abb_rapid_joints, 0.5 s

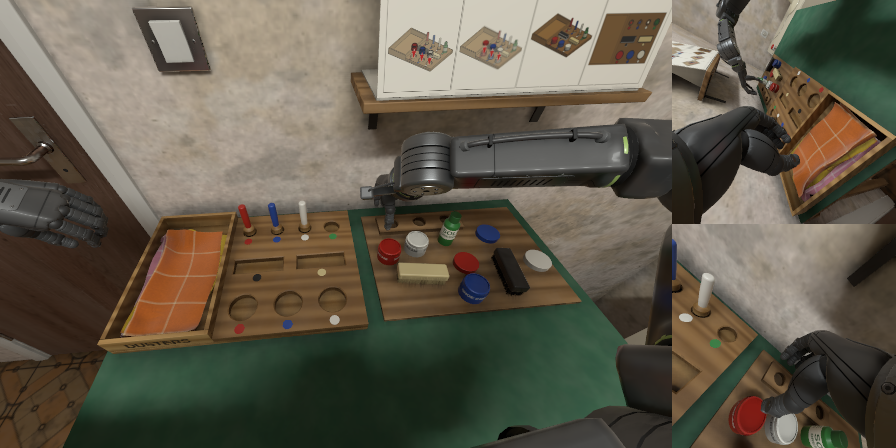R joints 112 55 -115 123 60 -69 81, 504 -192 918, 0 0 -100, 100 -8 0, 58, tips 12 4 104, 18 74 106, 4 75 105, -11 75 102, -22 73 92. L joints 94 78 -78 105 123 -77 -72, 455 299 1001, 28 -2 -96, 9 100 0, 19, tips 16 -28 105, 18 -60 105, 3 -60 105, -10 -61 102, -23 -62 92. Torso joints 626. Base. Head -12 46. Camera 132 -16 1298, 68 -14 -72, -20 -98 0
T_ROB_R: MoveAbsJ [112.5,54.5,-114.6,123.5,60.1,-68.5,81.3], vmax, fine, tool0;
T_ROB_R: g_MoveTo 57.9;
T_ROB_R: Set_thumb [12.3,4.0,104.4];
T_ROB_R: Set_index [17.9,74.4,105.5];
T_ROB_R: Set_middle [3.6,74.6,105.3];
T_ROB_R: Set_ring [-10.7,75.1,102.2];
T_ROB_R: Set_little [-22.3,73.4,92.1];
T_ROB_L: MoveAbsJ [94.0,77.7,-78.2,104.9,123.4,-76.9,-72.3], vmax, fine, tool0;
T_ROB_L: g_MoveTo 19.0;
T_ROB_L: Set_thumb [15.7,-28.3,104.9];
T_ROB_L: Set_index [17.9,-59.8,105.4];
T_ROB_L: Set_middle [3.3,-59.9,105.1];
T_ROB_L: Set_ring [-10.4,-60.6,101.9];
T_ROB_L: Set_little [-23.0,-62.1,92.0];
Set_torso [626.5];
Set_base [0.0,0.0,0.0];
Set_head [-11.6,45.9];

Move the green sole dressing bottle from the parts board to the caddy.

T_ROB_R: MoveAbsJ [114.2,72.5,-119.3,123.0,59.1,-61.6,65.1], vmax, fine, tool0;
T_ROB_R: g_MoveTo 58.1;
T_ROB_R: Set_thumb [12.4,4.0,104.4];
T_ROB_R: Set_index [17.9,74.6,105.5];
T_ROB_R: Set_middle [3.6,74.8,105.3];
T_ROB_R: Set_ring [-10.6,75.4,102.2];
T_ROB_R: Set_little [-22.9,76.4,90.9];
T_ROB_L: MoveAbsJ [94.0,77.6,-78.2,104.9,123.4,-77.0,-72.3], vmax, fine, tool0;
T_ROB_L: g_MoveTo 18.4;
T_ROB_L: Set_thumb [15.8,-28.3,104.9];
T_ROB_L: Set_index [17.7,-59.6,105.6];
T_ROB_L: Set_middle [3.3,-59.7,105.3];
T_ROB_L: Set_little [-23.0,-62.2,92.0];
Set_base [0.1,0.0,0.0];
